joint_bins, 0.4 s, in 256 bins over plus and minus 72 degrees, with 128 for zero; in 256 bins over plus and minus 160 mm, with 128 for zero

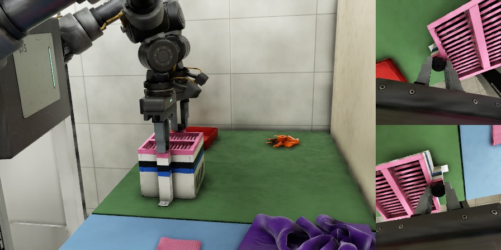R joints 120 -1 -113 115 -56 18 35, 407 -13 142, 0 0 -100, -19 -98 0, 25. L joints 122 20 -121 124 -58 14 -40, 436 158 143, 0 0 -100, -76 -65 0, 26. Torso joints 654. Base. Camera 500 -850 419, -4 96 -27, 100 3 -5

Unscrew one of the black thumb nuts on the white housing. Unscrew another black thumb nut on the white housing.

133 126 122 129 136 129 39 0 126 130 132 128 124 128 218 0 128 128 128 128
